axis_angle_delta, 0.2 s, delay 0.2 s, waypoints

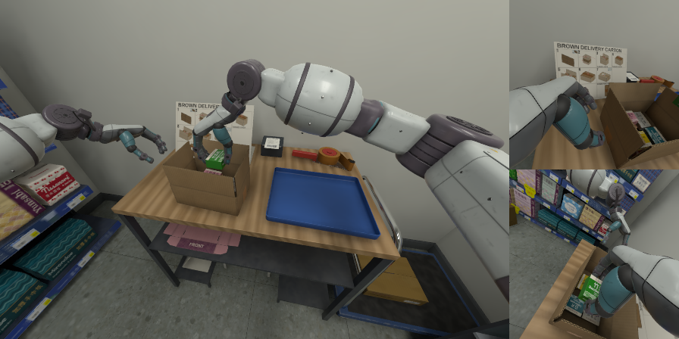R 684 96 229, -3 -4 -100, 30 95 -5, 49, tips 22 22 153, 30 92 155, 6 92 155. L 804 349 180, -16 -62 -77, -97 25 0, 55, tips 22 -21 153, 29 -96 154, 5 -96 154. Base. Camera 225 -3 535, 79 -4 -61, -6 -100 0

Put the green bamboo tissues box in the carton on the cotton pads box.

right position: 0.2 0.5 -5.1; rotation: 0.11 -0.30 -0.95 2.3; gripper: 3.5; thumb: 0.1 1.1 -0.1; index: 0.0 -0.8 -0.1; middle: 0.0 -0.3 -0.1
left position: 0.1 -0.2 0.1; gripper: 5.5; thumb: 0.0 0.0 0.0; index: 0.0 0.0 0.0; middle: 0.0 0.0 0.0
base: 0.0 0.0 0.0
